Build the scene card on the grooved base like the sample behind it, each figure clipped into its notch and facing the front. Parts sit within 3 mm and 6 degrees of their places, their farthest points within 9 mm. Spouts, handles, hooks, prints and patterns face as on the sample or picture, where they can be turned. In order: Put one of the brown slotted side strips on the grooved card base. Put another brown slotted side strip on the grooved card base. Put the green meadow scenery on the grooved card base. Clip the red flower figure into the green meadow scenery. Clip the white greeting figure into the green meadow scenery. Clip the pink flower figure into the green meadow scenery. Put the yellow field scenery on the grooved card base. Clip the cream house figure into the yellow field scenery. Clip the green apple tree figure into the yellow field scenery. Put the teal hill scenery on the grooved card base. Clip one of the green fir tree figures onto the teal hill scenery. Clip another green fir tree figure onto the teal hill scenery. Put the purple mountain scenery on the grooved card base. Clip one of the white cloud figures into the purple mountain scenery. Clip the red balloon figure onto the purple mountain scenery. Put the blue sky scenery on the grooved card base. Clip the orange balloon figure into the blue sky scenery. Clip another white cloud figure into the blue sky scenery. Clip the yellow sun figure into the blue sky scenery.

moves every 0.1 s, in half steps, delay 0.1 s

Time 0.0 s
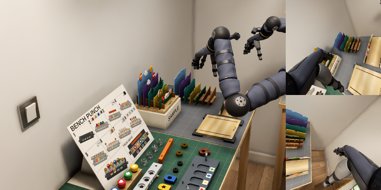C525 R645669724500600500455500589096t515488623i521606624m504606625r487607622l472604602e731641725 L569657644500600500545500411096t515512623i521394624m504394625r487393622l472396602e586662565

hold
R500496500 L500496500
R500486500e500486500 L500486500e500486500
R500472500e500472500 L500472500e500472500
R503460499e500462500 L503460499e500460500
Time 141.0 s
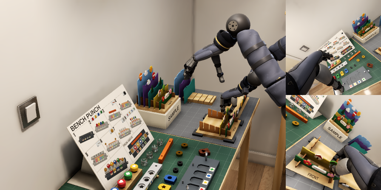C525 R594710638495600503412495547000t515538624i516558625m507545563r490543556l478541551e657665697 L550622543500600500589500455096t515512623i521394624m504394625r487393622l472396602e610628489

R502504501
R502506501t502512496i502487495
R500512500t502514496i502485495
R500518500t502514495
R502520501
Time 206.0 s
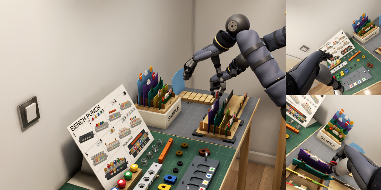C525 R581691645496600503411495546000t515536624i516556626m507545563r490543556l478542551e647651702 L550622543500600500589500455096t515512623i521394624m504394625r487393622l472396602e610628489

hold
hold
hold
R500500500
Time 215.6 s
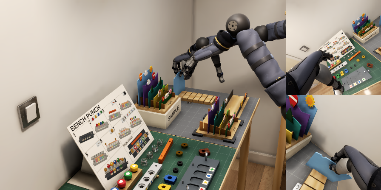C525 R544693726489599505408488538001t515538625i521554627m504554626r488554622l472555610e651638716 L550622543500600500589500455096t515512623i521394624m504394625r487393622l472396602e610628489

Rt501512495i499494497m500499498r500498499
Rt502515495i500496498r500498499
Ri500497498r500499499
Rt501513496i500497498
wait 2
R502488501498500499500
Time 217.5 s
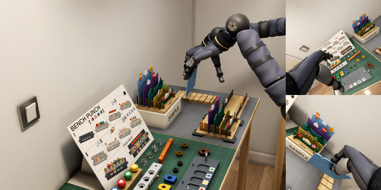C525 R558672689490599504407490535000t515537625i521551626m504552624r487550622l473550610e655633721 L550622543500600500589500455096t515512623i521394624m504394625r487393622l472396602e610628489

R524494403499498497500
R523496402499496497500
R523498400
R523504400500496500500
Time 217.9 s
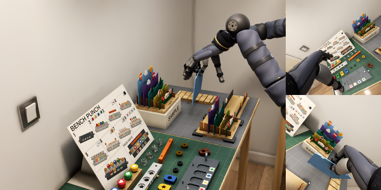C525 R563670670491600503406491533000t515537625i521551626m504552624r487550622l473550610e648635715 L550622543500600500589500455096t515512623i521394624m504394625r487393622l472396602e610628489

R520510403e462512451
R518518409501498498500e464512450
R517524419e472518451
R512526447e486520466
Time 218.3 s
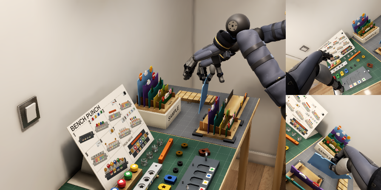C525 R569672646491600503405491531000t515537625i521551626m504552624r487550622l473550610e640639704 L550622543500600500589500455096t515512623i521394624m504394625r487393622l472396602e610628489

R506526475t501514495e495514484
R503516492
R501508496
hold
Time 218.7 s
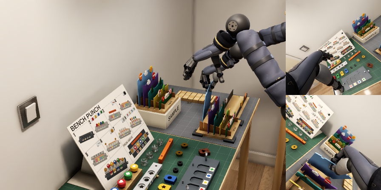C525 R570677638492600503405491531000t515537625i521551626m504552624r487550622l473550610e638642699 L550622543500600500589500455096t515512623i521394624m504394625r487393622l472396602e610629489

hold
hold
hold
R501500503
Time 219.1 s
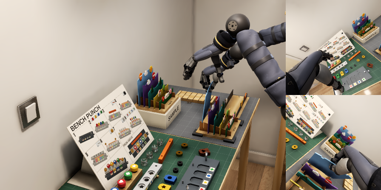C525 R570678637492600503405491530000t515538625i521551626m504552624r487550622l473550610e638642699 L550622543500600500589500455096t515512623i521394624m504394625r487393622l472396602e610628489

hold
hold
hold
R496504501497512491500
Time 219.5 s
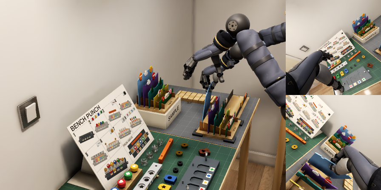C525 R570678638492600503405491530000t515538625i521551626m504552624r487550622l473550610e638642699 L550622543500600500589500455096t515512623i521394624m504394625r487393622l472396602e610628489

R493508502495520484500
R494506500496514488500
hold
hold
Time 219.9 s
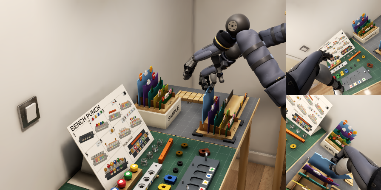C525 R569679638500600500408500540000t515538625i521551626m504552624r487550622l473550610e636642695 L550622543500600500589500455096t515512623i521394624m504394625r487393622l472396602e610628489

hold
hold
hold
hold
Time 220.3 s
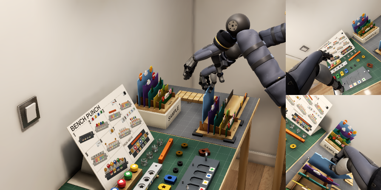C525 R569679638500600500408500540000t515538625i521551626m504552624r487550622l473550610e636642695 L550622543500600500589500455096t515512623i521394624m504394625r487393622l472396602e610628489

hold
hold
R501504503
R501512503
R500516500
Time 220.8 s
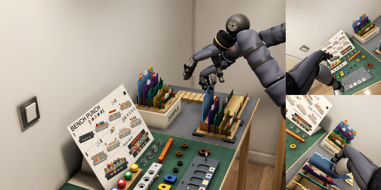C525 R569679638500600500408500540000t515538625i521551626m504552624r487550622l473550610e636643695 L550622543500600500589500455096t515512623i521394624m504394625r487393622l472396602e610628489

R500516500
R500516500
R500516500
hold
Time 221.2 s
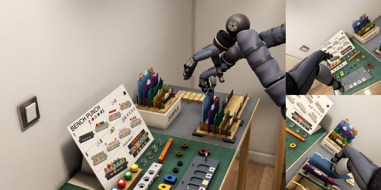C525 R569683638500600501408500540000t515538625i521551626m504552624r487550622l473550610e637644695 L550622543500600500589500455096t515512623i521394624m504394625r487393622l472396602e610628489

hold
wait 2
R502502501
hold
hold
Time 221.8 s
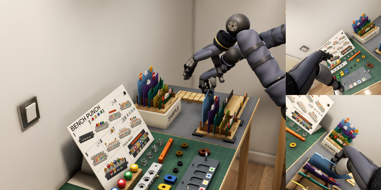C525 R569684638500600500408500540000t515538625i521551626m504552624r487550622l473550610e637645695 L550622543500600500589500455096t515512623i521394624m504394625r487393622l472396602e610629489

R500512500t501517494i499496498m500499500r501498499
R500522500t502524490i499492496m500497499r501497499
R500528500t502525489i499492496
R499530502i500492496
